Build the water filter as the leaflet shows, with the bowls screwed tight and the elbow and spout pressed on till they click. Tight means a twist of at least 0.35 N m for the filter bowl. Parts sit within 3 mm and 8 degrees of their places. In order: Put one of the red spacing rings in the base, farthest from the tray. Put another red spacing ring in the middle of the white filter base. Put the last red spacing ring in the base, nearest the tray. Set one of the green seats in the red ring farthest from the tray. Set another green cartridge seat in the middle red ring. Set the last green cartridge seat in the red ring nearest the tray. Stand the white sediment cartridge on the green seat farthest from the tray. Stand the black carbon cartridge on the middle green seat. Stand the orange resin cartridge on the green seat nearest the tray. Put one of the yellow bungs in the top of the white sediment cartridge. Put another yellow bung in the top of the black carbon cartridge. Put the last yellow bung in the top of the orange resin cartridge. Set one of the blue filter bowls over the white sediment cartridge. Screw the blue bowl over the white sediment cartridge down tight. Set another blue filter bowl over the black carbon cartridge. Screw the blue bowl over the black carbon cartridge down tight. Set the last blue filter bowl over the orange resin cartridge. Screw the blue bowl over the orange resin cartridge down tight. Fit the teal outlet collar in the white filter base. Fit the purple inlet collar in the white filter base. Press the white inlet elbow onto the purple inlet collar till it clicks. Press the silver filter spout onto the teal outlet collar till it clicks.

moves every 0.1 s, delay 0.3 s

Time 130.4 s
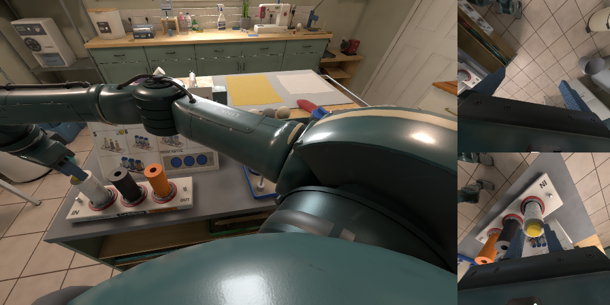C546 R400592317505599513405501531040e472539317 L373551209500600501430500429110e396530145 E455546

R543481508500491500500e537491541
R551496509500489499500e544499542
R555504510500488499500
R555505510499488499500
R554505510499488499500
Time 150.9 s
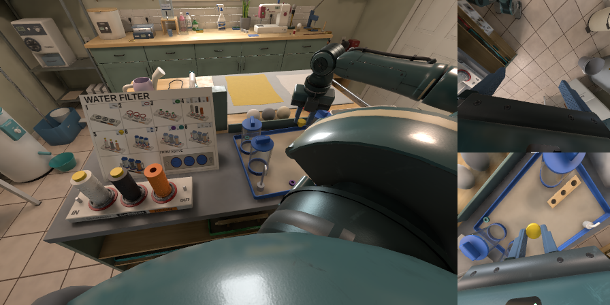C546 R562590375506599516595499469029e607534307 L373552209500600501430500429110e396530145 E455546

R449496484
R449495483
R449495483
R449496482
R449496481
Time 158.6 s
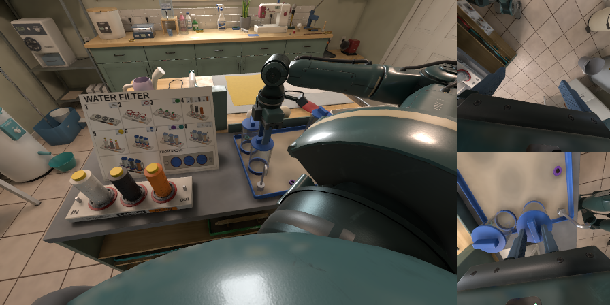C546 R529595357502600500517499401030e596537325 L373551209500600501430500429110e396530145 E455546

R500500500500500500470
hold
hold
hold
hold
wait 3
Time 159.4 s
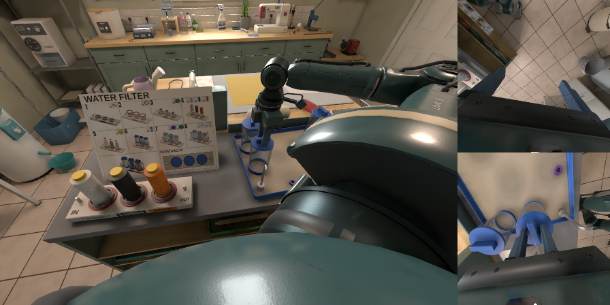C546 R528596357501600500517500401023e596537325 L373551209500600501430500429110e396530145 E455546

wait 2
R499487500
R496473499
R488460499
R479455498500499500500
R467457498500498500500
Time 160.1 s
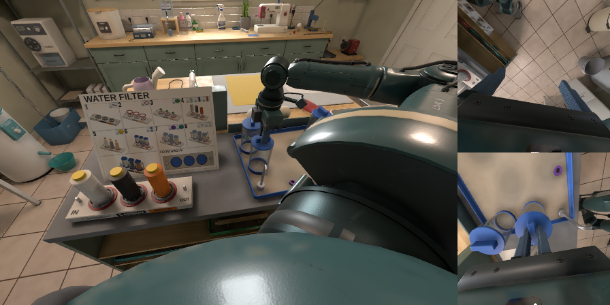C546 R528594357501600500517500401013e596537325 L373551209500600501430500429110e396530145 E455546

R458465497
R451475496500499500500e457493531
R449482495500498501500e454490528
R448485493e454489524
R447485492500498500500
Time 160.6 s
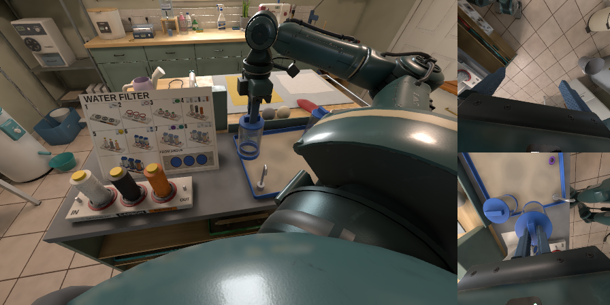C546 R512572355501600500518500402013e579536340 L373551209500600501430500429110e396529145 E455546

R446485491
R447486490500499501500
R448487488500498501500e450486508
R448487487e450480503
R448486486500498500500e450481499
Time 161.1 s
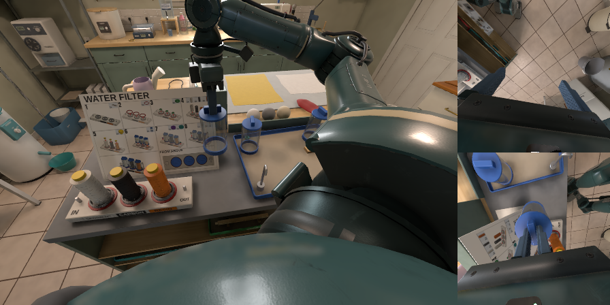C546 R486564352502600500521499402013e557531349 L373551209500600501430500429110e396530145 E455546

R448486485e451479494
R449486484501499501500e453478490
R450486483501498501500e453482487
R450486482e452488484
R450486481500498501500e451490480
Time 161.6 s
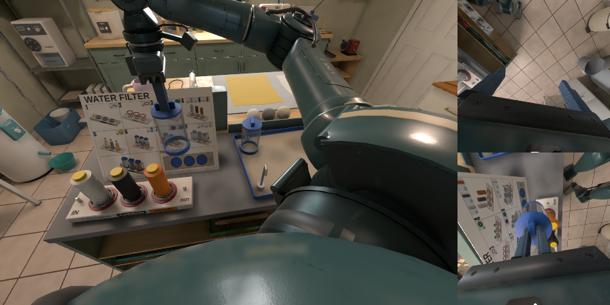C546 R457558344502600499524499403013e529522350 L373551209500600501430500429110e396530145 E455546

R450486480e452489475
R450486478500498501500
R451487477
R452489476501498501500
R454497477
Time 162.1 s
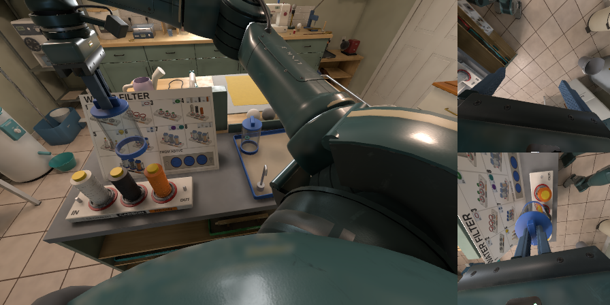C546 R430550334501600500527499404013e502514340 L373551209500600501430500429110e396530145 E455546

R457505478
R469515484500499501500
R482522491
R493517498
hold
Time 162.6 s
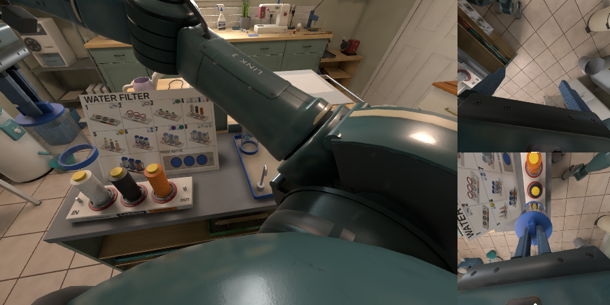C546 R403548320501600500529500404013e474514313 L373551209500600501430500429110e396530145 E455546

R500500500
hold
R500501500
R501508500500500499500
R501518500500500498500
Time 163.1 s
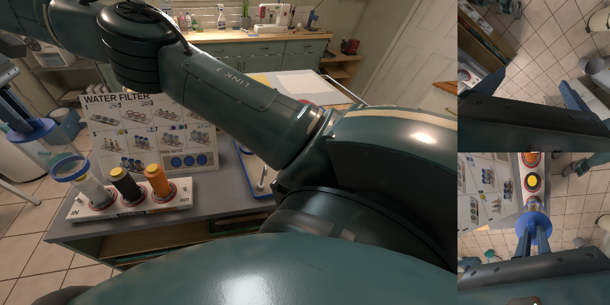C546 R400554318500600500530500405013e473516312 L373551209500600501430500429110e396530145 E455546

R500533500e501512509
R499544501
R500550501
R500550500
R500539499
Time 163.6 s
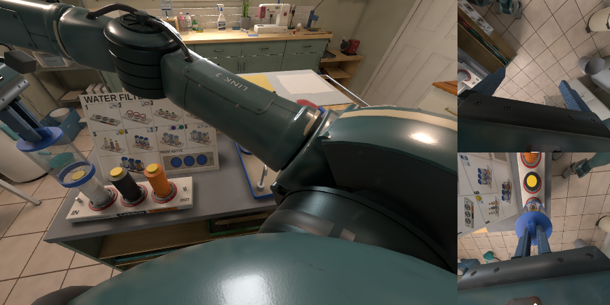C546 R400565318502600500530500405013e474522316 L373551209500600501430501429110e396530145 E455546

R500524500
R501510500
R501503500
hold
hold
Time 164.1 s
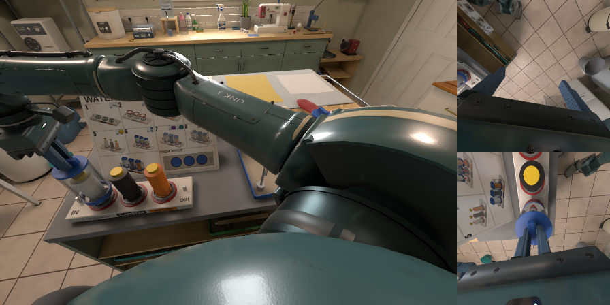C546 R400584318501600500530499405013e475531320 L373551209500600501430501429110e396530145 E455546

hold
hold
hold
R499499499
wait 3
R501501499
R501503499
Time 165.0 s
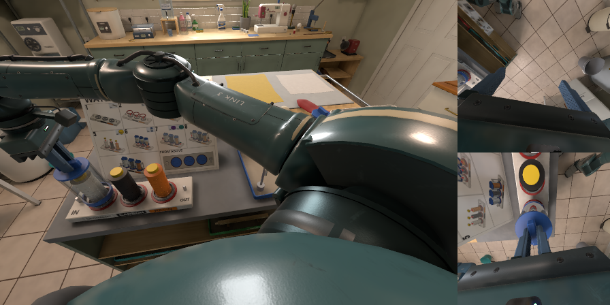C546 R400585318502600500530499405013e474531320 L373551209500600501430500429110e396530145 E455546

R501504500501500500500
R500503500
R500503500
R500503500500504500500
R500502500500522501500
R500500500500541501500e502497502
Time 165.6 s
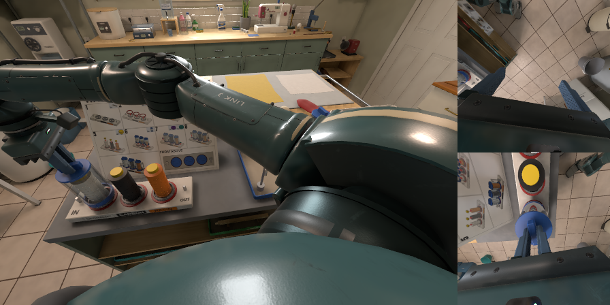C546 R400587318501600501530500405013e475532320 L373551209500600501430500429110e396530145 E455546

R500500500500549501500
R500500500500551501500
R500500500500551501500e500497501
R500500500500552501500
R500500500500551501500
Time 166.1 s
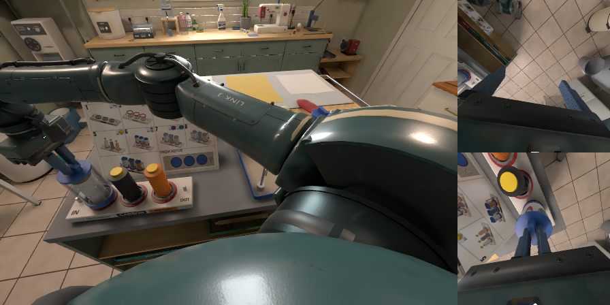C546 R400588318502600500480501402013e475532320 L373551209500600501430500429110e396530145 E455546

R500500500500552501500
R500500500500552500500
R500500500500552500500e501497500
R500500500500552500500
R500500500500551500500
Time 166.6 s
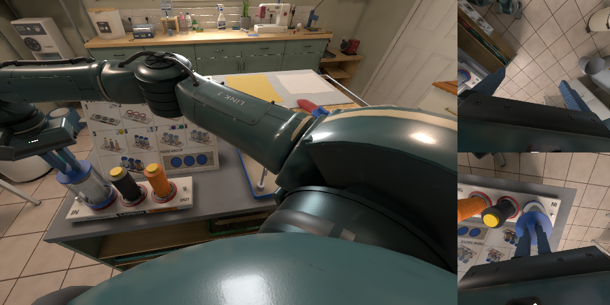C546 R400587318501600500408501460013e475532320 L373551209500600501430500429110e396530145 E455546

R500500500500551500500
R500500500500551500500e501496500
R500500500500552500500
R500499500500549500500
R500497500500530500500
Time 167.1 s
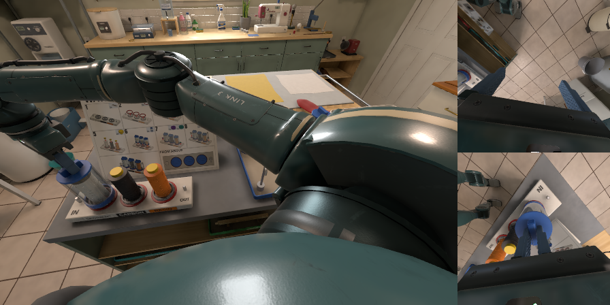C546 R400588318501600500415501553013e475531321 L373551209500600501430500429110e396530145 E455546

R500495500
R500494500
hold
hold
R500495500500500500540
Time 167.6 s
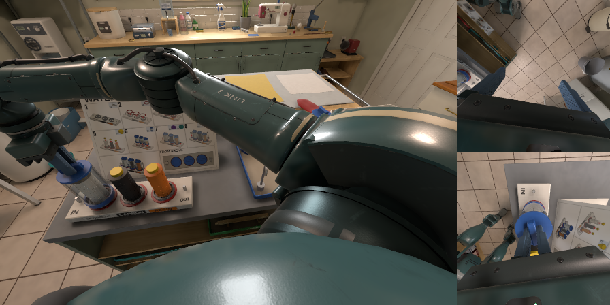C546 R400587318501600500465500594013e475530321 L373551209500600501430500429110e396530145 E455546

R500495500500500500540
R500495499500500500540
R500501499500500500540
R500502500500500500540
R501502501500500500540
R501501500500500500533
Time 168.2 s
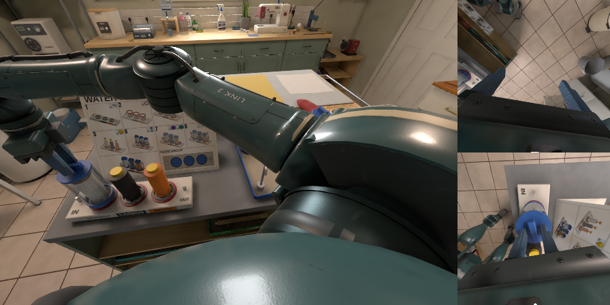C546 R400586318500600500465500594033e475529321 L373551209500600501430500429110e396530145 E455546

hold
hold
hold
hold
hold
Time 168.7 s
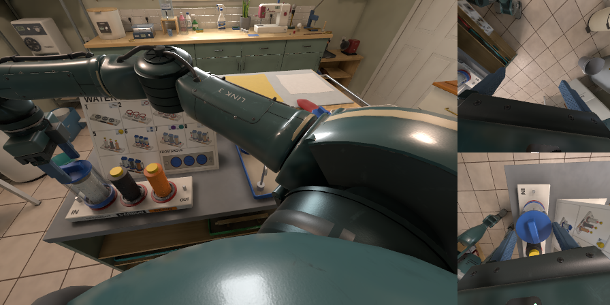C546 R400586318500600500465500594078e475529321 L373551209500600501430500429110e396530145 E455546

R500505500
R500515500
R500516500500489500500
R501509500500468500500e499503501
R500502500500454500500e501500500
R500499500500450500500
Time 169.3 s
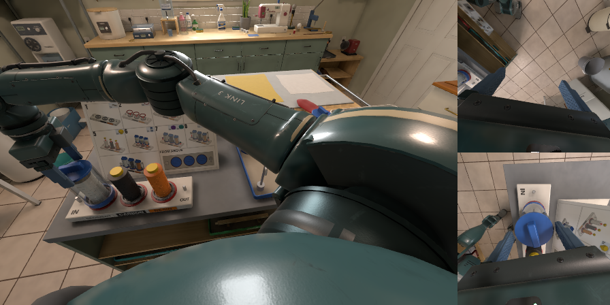C546 R400590318500600500463500593084e475531321 L373551209500600501430500429110e396530145 E455546

R500499500500449500500
R500500500500449500500
R500500500501449500500e501500500
R500500499501449500500
R500500500500449500500
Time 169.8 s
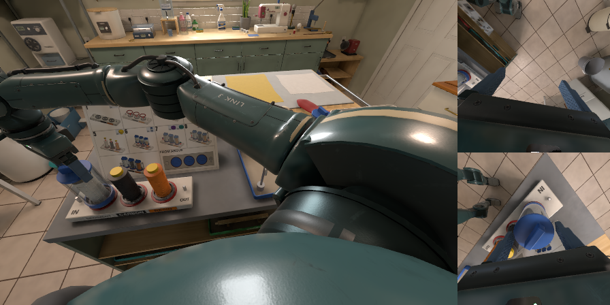C546 R400591318500600500405500532084e475533321 L373551209500600501430500429110e396530145 E455546

R500501500500449500500e501499500
R500500501500449500500
R500499500501449500500
R500500499500449500500
R500500500500449500500
